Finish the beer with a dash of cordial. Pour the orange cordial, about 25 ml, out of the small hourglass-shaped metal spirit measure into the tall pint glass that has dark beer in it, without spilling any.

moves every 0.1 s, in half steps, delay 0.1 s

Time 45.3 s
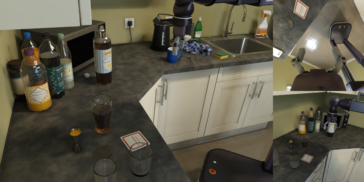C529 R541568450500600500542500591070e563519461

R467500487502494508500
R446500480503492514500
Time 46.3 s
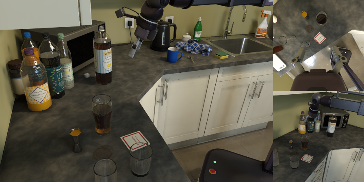C529 R495564431460592505520503598070e536519440

R401478449508484527500
R406478450506486526500
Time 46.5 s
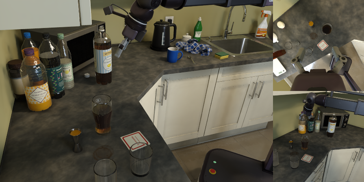C529 R484562425451587505514502599070e530519435

R415476454505488525500
R428478463504490522500
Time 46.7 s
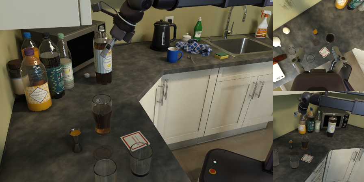C529 R474559420443582504509501600070e524519430

R449482472503492517500
R472492481502494508500
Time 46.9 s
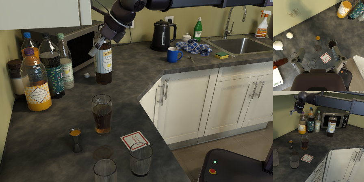C529 R468557417438578504506500600070e520519427

R485494490501496506500
hold
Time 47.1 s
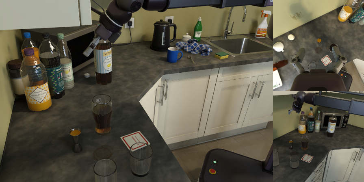C529 R466557415436577503504500600070e519519426

hold
hold
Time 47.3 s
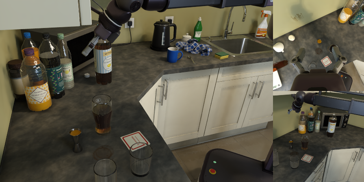C529 R466557415436577503504500600070e519519426

R500502500
R500508500
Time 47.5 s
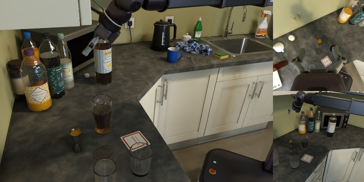C529 R466557415436577503504500600070e519519426

R500516500e500514500
R500522500e500520500
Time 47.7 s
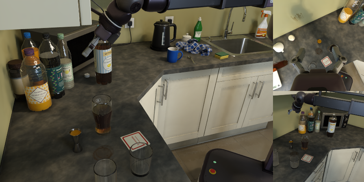C529 R466558415436576503504500600070e519521426

R500528500e500526500
R500534500e500534500
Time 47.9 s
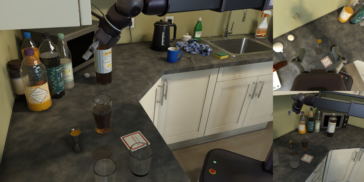C529 R466561415436577503504500600070e519524426

R500540500e500540500
R500546500e497542501
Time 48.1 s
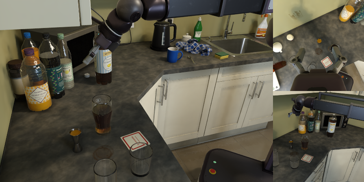C529 R466566415436577503504500600070e519528426

R500552500e494544501
R499556502e493544500
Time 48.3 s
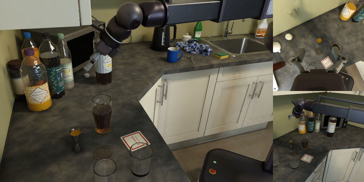C529 R466571415436577503504500600070e519533426

R499554502e496544499
R500552500e497542501
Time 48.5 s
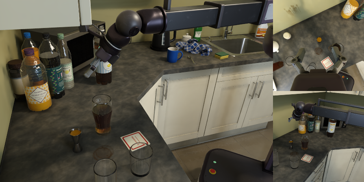C529 R466576415437578503504500600070e518538426

R500552500e498542499
R500552500e498544499
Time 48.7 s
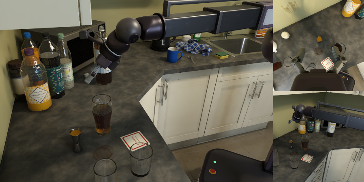C529 R466581415437578503504500600070e519543426

R500554500e497544501
R500554500e497542501
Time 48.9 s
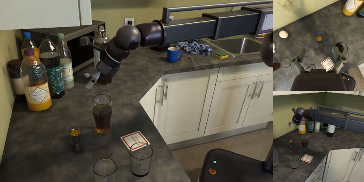C529 R466586415437578503504500600070e518548426

R500554500e497544501
R502554501e499544502
